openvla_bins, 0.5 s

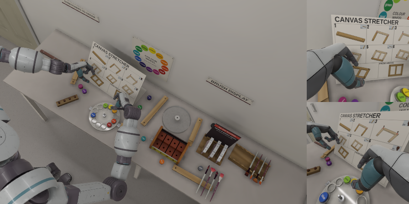R -266 4 1702, -65 22 73, 17 -89 42, 30, tips 22 23 153, 22 93 154, 9 54 92. L -439 -176 1748, 43 60 68, -45 79 -42, 31, tips 21 -23 154, 22 -93 155, 9 -54 93. Base. Camera 1682, 10 -42 -90

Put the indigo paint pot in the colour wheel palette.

211 127 89 123 148 181 65 128 128 128 128 128 128 128 128 128 128 128 128 128 128 128 65 128 128 128 128 128 128 128 128 128 128 128 128
